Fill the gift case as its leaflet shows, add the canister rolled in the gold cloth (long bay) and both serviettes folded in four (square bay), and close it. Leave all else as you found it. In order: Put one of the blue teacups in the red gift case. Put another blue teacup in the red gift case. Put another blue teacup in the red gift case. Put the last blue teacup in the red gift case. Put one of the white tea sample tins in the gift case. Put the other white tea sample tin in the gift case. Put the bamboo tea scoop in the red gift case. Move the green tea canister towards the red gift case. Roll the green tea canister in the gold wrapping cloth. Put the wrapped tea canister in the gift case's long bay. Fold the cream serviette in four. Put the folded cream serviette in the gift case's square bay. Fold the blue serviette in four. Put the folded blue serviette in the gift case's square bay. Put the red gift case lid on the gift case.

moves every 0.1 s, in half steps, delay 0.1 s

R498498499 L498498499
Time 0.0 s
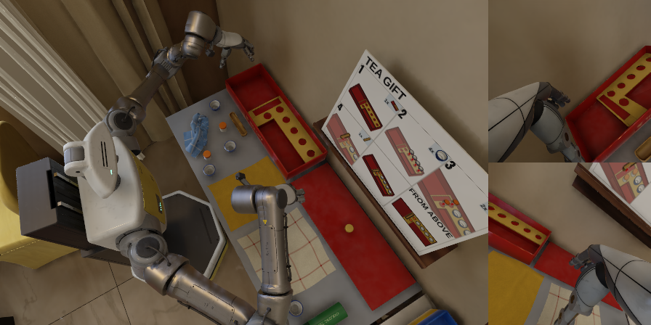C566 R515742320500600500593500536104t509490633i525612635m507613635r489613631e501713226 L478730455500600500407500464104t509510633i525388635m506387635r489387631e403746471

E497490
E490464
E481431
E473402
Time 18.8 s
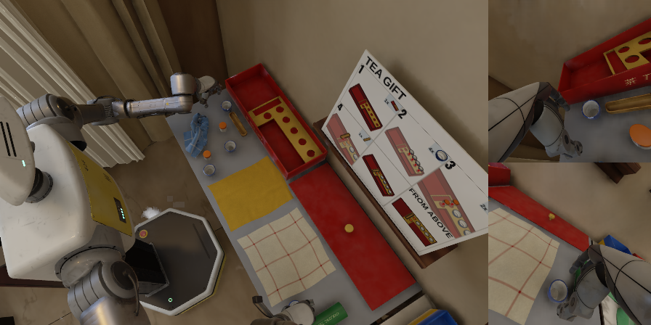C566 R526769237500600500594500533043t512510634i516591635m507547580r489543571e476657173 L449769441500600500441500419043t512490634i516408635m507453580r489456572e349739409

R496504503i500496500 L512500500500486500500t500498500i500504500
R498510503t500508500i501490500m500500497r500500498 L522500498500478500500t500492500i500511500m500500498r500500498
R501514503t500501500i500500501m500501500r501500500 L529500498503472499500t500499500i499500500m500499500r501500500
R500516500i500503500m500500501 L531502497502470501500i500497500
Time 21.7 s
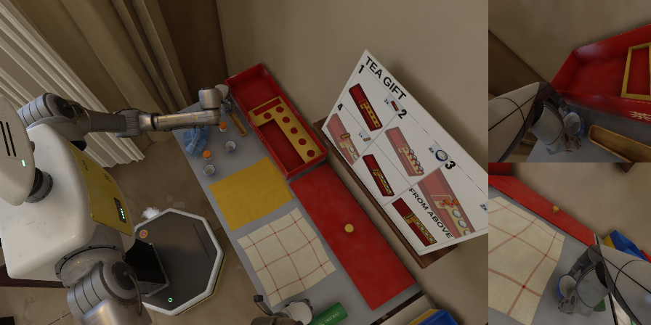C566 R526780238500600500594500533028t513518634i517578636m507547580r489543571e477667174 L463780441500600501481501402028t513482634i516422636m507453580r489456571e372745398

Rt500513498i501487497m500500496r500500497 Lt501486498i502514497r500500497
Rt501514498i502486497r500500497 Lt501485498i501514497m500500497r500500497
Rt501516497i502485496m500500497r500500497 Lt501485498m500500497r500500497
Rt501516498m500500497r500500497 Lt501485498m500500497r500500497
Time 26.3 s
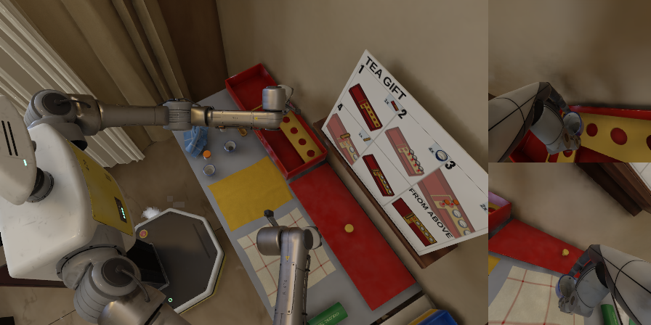C566 R534756292500600500598500519027t514520634i516576636m507549568r489546560e499682202 L525760420499600500465500406027t513481634i517423635m507451568r489453560e428721390

R502496538t498515497 L503542499t500485497
R501496523499502497500t498515498 L498524499t500485498
R497498510t498515498 L496508500t500485498
Rt498515497 L496500500t500485498
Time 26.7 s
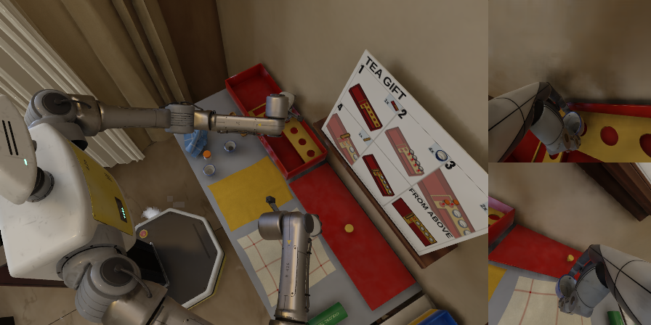C566 R535755300500600500599500516027t514520634i516576636m507549568r489546560e503686210 L528769420499600500465500406027t513481634i517423635m507451568r489453560e429721387

Rt498516497 Lt500485497
Rt498516497 Lt500485497
Rt498515497 L497500501t500485497
Rt498515497 L499502502t500485497
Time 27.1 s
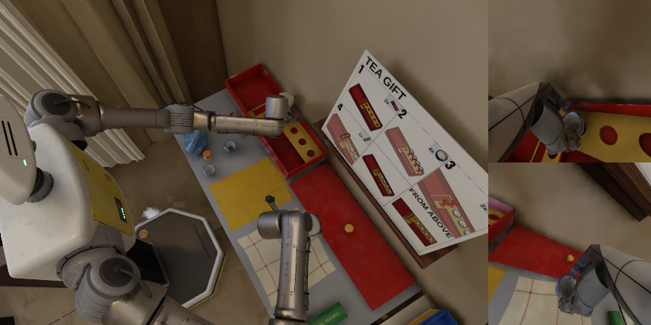C566 R535756300501600499599500516027t513519634i516576636m507549568r489546560e503686210 L527769419500600500465500406027t513481634i517423635m507451568r489453560e429721387

Rt497515497 L499502502t500485498
R497496501t497515497 L499502502t500485498
Rt497515497 L497502501t500485498
Rt497515497 L497502501t500485497
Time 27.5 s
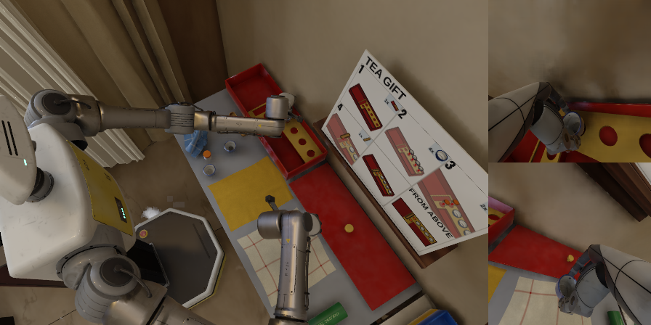C566 R535755300500600499599500516027t513519634i516576636m507549568r489546560e503686210 L528770420500600500465500406028t513481634i517423635m507451568r489453560e430721387

Rt497515497 L497502501t500485497
Rt497515497 L497502501t500485497
Rt497515497i503484496 L497502501t500485497
Rt497515497 L497504501t499485498
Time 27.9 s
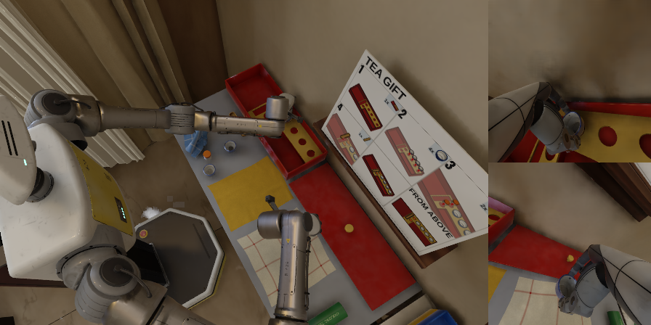C566 R535755300501600499599500516027t513519634i516576636m507549568r489546560e503686210 L528771420500600500465500406027t513481634i517423635m507451568r489453560e430721387

Rt497515497 L498504499t499485498
Rt497516497i501485496 L496502500t499485498
Rt497516497 L496502500t499485497
Rt497516498 L497504501t499485497
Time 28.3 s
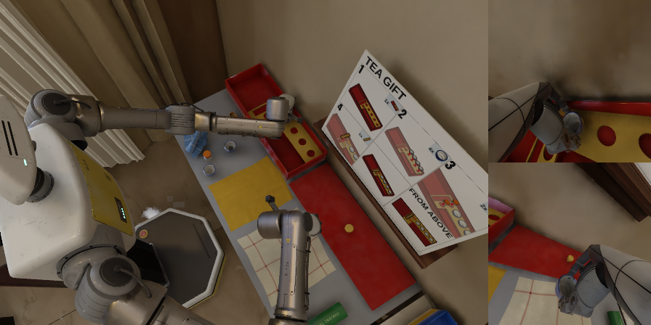C566 R535755300501600499599500516027t513519634i517576635m507549568r489546560e503686210 L528773420500600500465500406028t513481634i517423635m507451568r489453560e430721386

Rt497516498 Lt499485497
Rt497516498 Lt499485497
Rt498517497 L496500500t499485497
Rt498517497 Lt499485497
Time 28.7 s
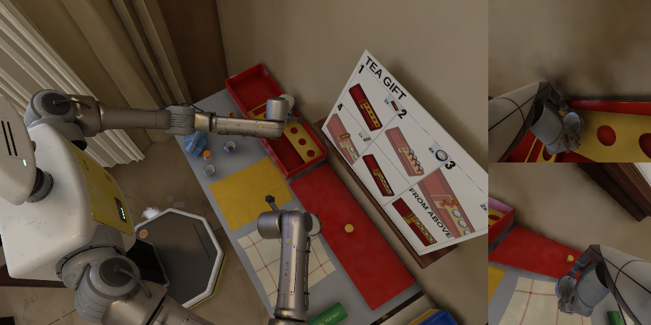C566 R535755300501600499599500516027t513519634i517575635m507549568r489546560e503686210 L528773420500600500465500406027t513481634i516423635m507451568r489453560e430721386

Rt498516497 Lt499486498
Rt498516497 Lt500493499i501507499
Rt498516497 Lt500499500i500501500
Rt497516497 Lt500501500i500499500
Rt497516497
Rt498516497 Lt500501500i500499500
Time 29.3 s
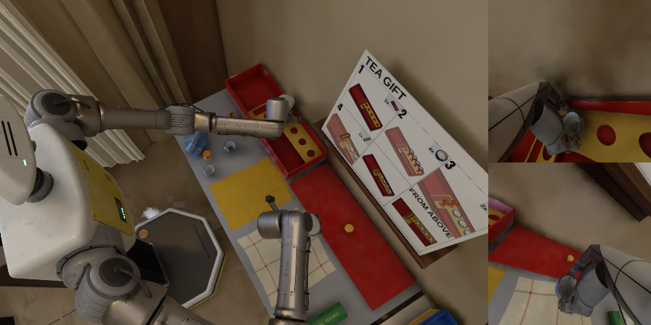C566 R535755300501600499599500516027t513519634i517575635m507549568r489546560e503686210 L528774420500600500465500406030t513482634i516421635m507451568r489453560e430721386

Rt498516497 Lt500501500i500499500
Rt498516497 Lt499505500i500495500m500500501
Rt498516497 Lt499505500i500492500m500501505r500502505
Rt498516497 Li500491500m500500506
Rt498516497 Lt500500501i500491500m500500506r500501506
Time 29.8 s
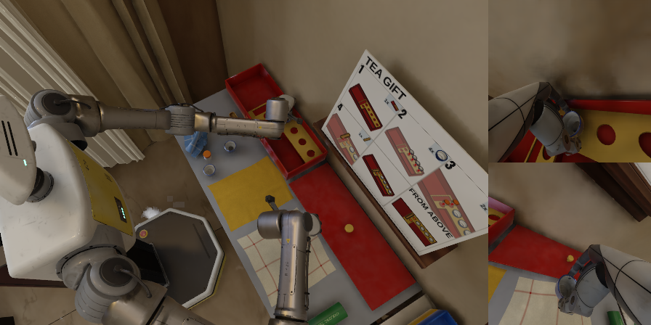C566 R535755300501600499599500516027t513519634i517575635m507549568r489546560e503686210 L528774420500600500465500406035t513486634i516419635m507451570r489454561e430721386

Rt498516497 Lt500499500i500491500m500500506r500501506
Rt498516497 Li500491500m500501505r500501505
Rt498516497 Lm500501504r500501504
Rt498516497 Li500493500m500501502
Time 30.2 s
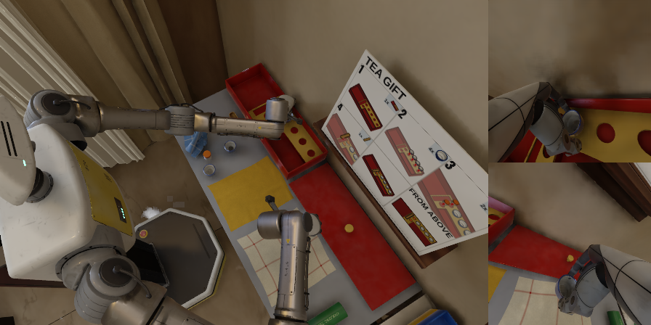C566 R535755300501600499599500516027t513519634i517575635m507549568r489546560e503686210 L528774420500600500465500406037t513486634i516413635m507452578r489456569e430721386

Rt498516497
Rt498516497
Rt498516497
Rt498516497 Li501496499
Rt498516497
Rt498516497
Rt498516497 Li501495500
Rt498516497
Rt498516497 L499484502
Rt498516497 L499468502
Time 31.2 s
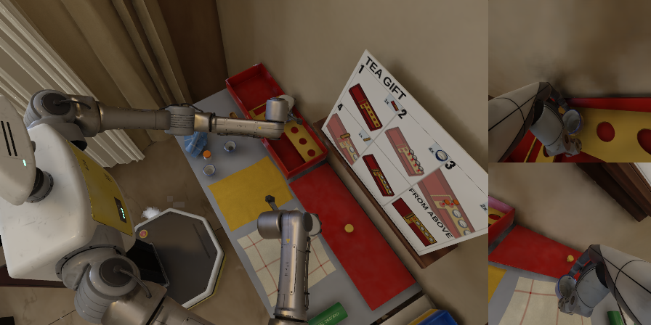C566 R535755300501600499599500516027t513519634i517575635m507549568r489546560e503686210 L528774420500600500465500406038t513486634i516412635m507453580r489456571e430721386

Rt498516497 L499446502e506486517
Rt498516497 L495432502i500500501
Rt498516498i502486497 L477436492500506500500i499504500
Rt498516498 L456452480500510500500
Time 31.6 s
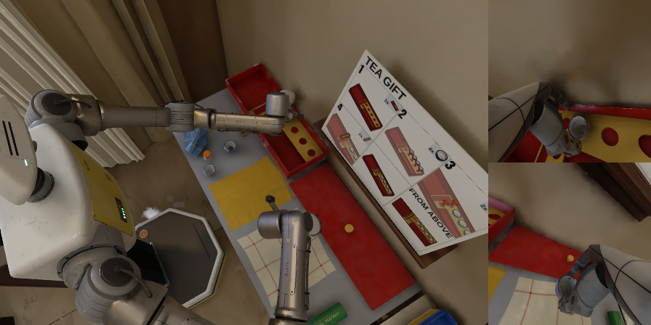C566 R535755300500600499599500516027t513519634i517575635m507549568r489546560e503686210 L528764420500600500465500406040t513486634i517408635m507453580r489456571e429720389

Rt497516497 L440474473499514502500e450532524
R497498501500500500500t497516497 L433490469499516502500i500501500e442536525
Rt497516497 L428500469499518502500e439540519
R497498501t497516497 L429502467499518502500e439540511
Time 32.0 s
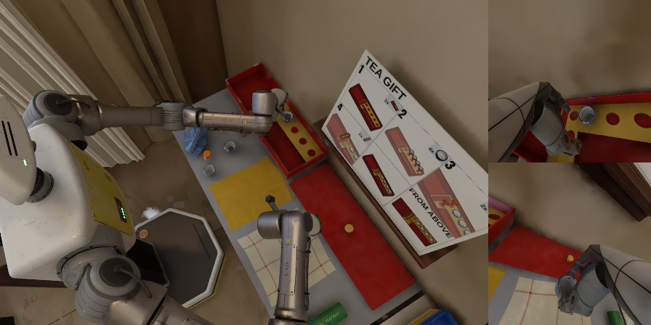C566 R535755300500600500599500516027t513519634i517576635m507549568r489546560e503686210 L517757414501600501456501410038t513486634i516412635m507453580r489456571e418727394

Rt497516497 L430502465499518502500e441536508
Rt498516497 L429502467499518502500e442532506
Rt498516497 L429502467499518502500e440528505
Rt498516497 L429502467499516502500e440526505
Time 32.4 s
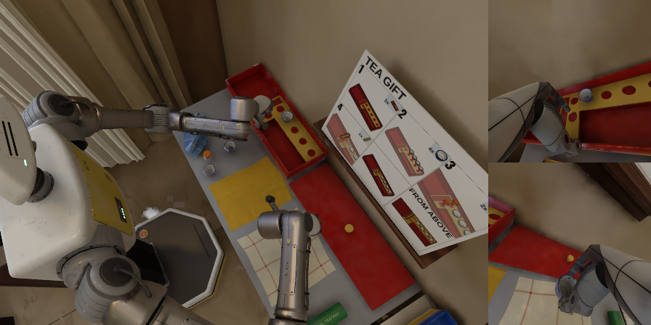C566 R535755300500600500599500516027t513519634i517576635m507549568r489546560e503686210 L502758407501600501444501417037t513486634i516412635m507453580r489456571e404736396

Rt498516497 L430502465497516501500e441524503
Rt498516497 L429502467497518501500e441522503
Rt498516497 L427502466499518502500e441518503
Rt498516497 L427502466499518502500e440516505
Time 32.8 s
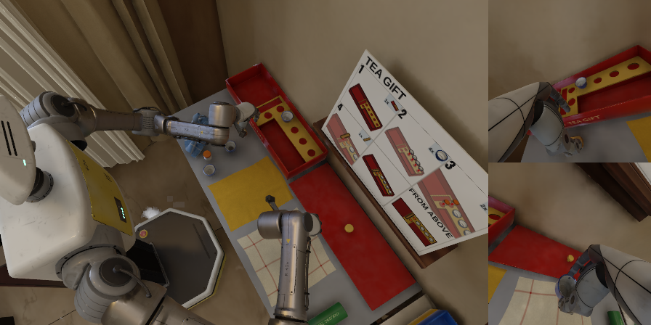C566 R535755300500600500599500516027t513519634i517576636m507549568r489546560e503686210 L488758400501600500434501425037t513486634i516412635m507453580r489456571e390742397

Rt498516497 L429504467499518502500e439514502
Rt498516497 L431510468499518502500e437512501
Rt498516497 L447530475499514502500e444510498
Rt498516497 L467554486e453510494
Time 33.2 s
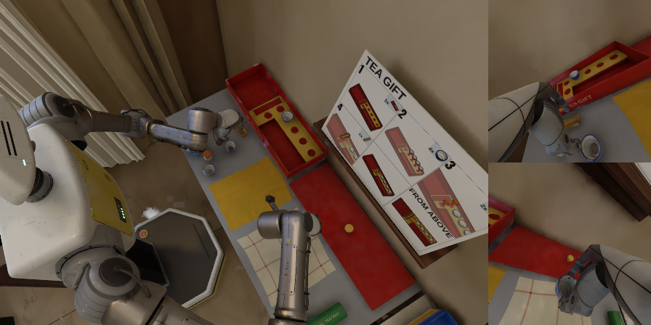C566 R535755300500600500599500516027t513519634i517576636m507549568r489546560e503686210 L473759392501600500425501434037t513486634i516412635m507453580r489456571e376745398

Rt498516497 L483558493
Rt498516497 L492544498
Rt498516497 L497524498
Rt498516497 L497508498
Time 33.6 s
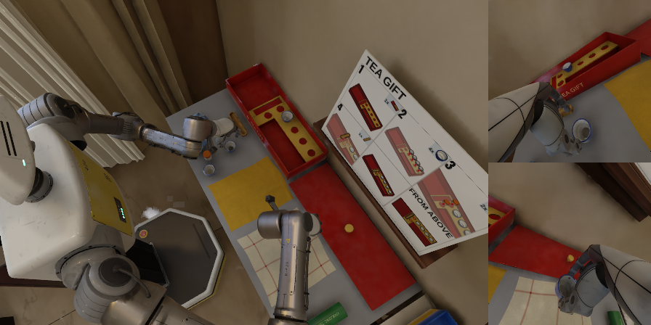C566 R535755300500600499599500516027t513519634i517576636m507549568r489546560e503686210 L469770390500600500423500436037t513486634i516412635m507453580r489456571e368747396

Rt498516497
Rt498516497
R497498501t499516497
R500498512500502500500t499516497
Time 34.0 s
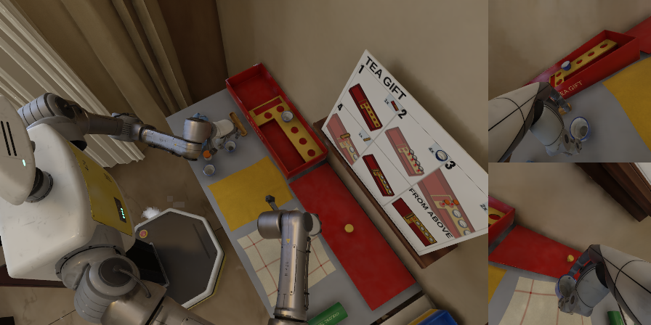C566 R535755300500600499599500516027t513519634i517576636m507549568r489546560e503686210 L469771390500600500423500436037t513486634i516412635m507453580r489456571e367747396

R502498524500504500500t499516497
R503498543500504500500t499516497
R507498557500506500500t499516497
R508498564500508500500t499516497
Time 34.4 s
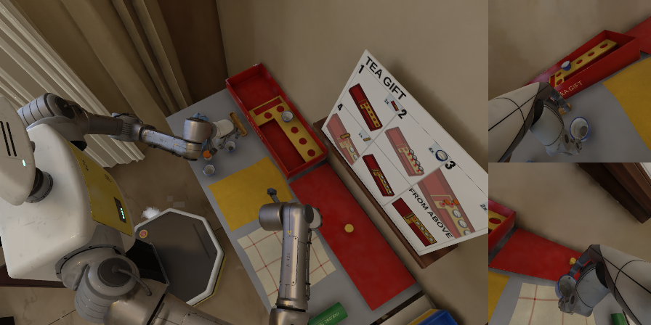C566 R536756309500600500599500513027t513519634i517576636m507549568r489546560e506690219 L469771390500600500423500436037t513486634i516412635m507453580r489456571e367747396

R508498564500508500500t499516497
R508498564501508498500t499515497
R508498564501508498500t499515497
R508498564500508500500t499516497
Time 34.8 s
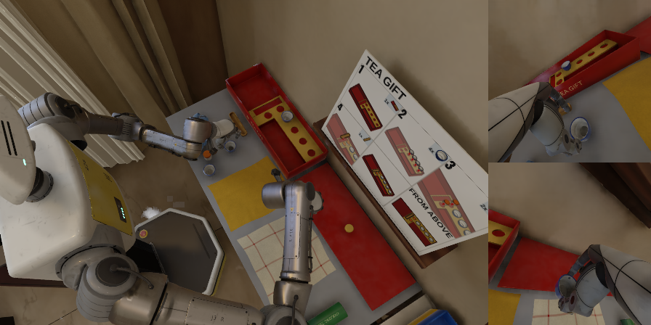C566 R538756321500600500600500507027t513519634i517576636m507549568r489546560e508692230 L469771390500600500423500436037t513486634i516412635m507453580r489456571e367747396

R508498564500508500500t499516497
R509496565501508498500t499516497
R509498565501508498500t499516497
R508498564499508497500t499516497e496512576
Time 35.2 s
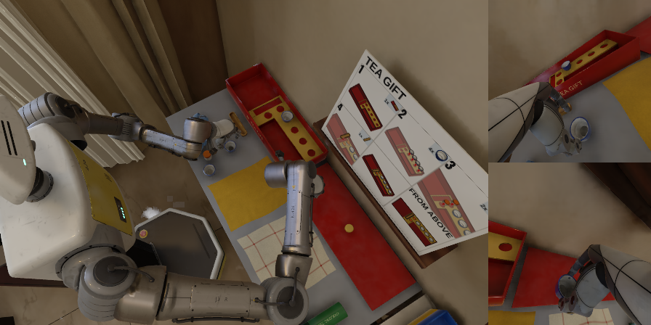C566 R541756335499600500600501501027t513519634i517576636m507549568r489546560e510694245 L469771390500600500423500436037t513486634i516412635m507453580r489456571e367747396

R508498564499508497500t499516497e497500574
R509498562501508498500t499516497e502482574
R509498562501508498500t499516497e503472577
R508498564500508500500t499516497e497472579
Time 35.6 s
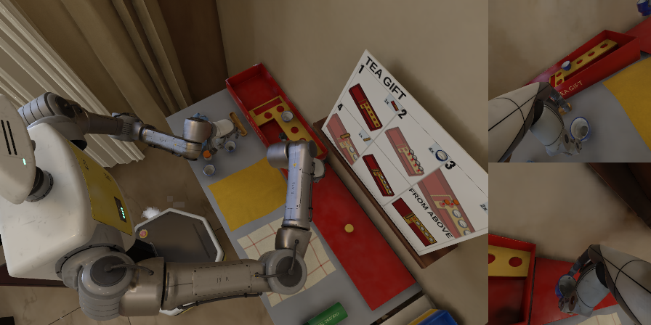C566 R543756349500600500600500495027t513519634i517576636m507549568r489546560e510694261 L468771390500600500423500436037t513486634i516412635m507453580r489456571e367747396

R509496562500508500500t500516497e490480579
R509496562503508499500t500516497e487478580
R509498562501508498500t500516497i501485496e483476580
R509496562501508498500t500515497e476484583
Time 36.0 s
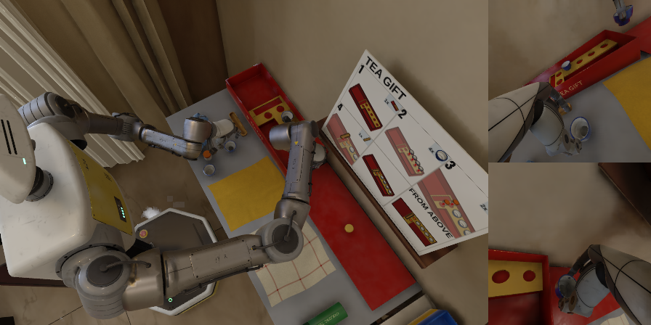C566 R546756363499600500599500488027t513519634i517576636m507549568r489546560e508688278 L468771390500600500423500436037t513486634i516412635m507453580r489456571e367747396

R507498561501508498500t500515497e470486586
R509506558501508498500t499516498e464482585
R501502498500500500500t500516498
Rt500516498
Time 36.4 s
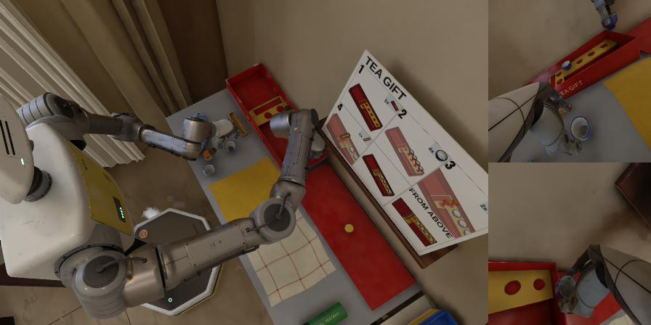C566 R547756370500600499599500485027t513519634i517576635m507549568r489546560e505685289 L468771390500600500423500436037t513486634i516412635m507453580r489456571e367747396

R498498499t500516497
Rt500516497
Rt500516497
Rt500516498
R489496487500496500500t500516498
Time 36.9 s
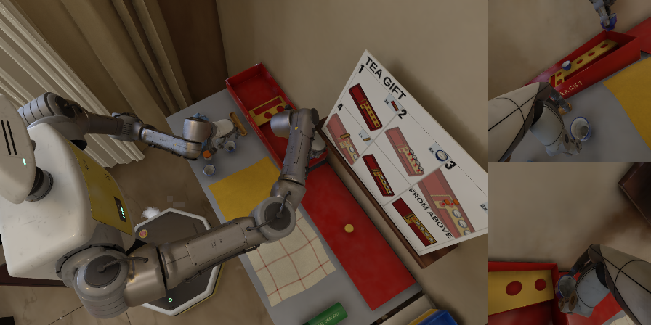C566 R547756371499600499599500485027t513519634i517576635m507549568r489546560e505686290 L468771390500600500423500436037t513486634i516412635m507453580r489456571e367747396

R476492473501492498500t500516498
R466488458503486499500t500516497
R461486446503480499500t500516497
R465486444502474497500t500516497
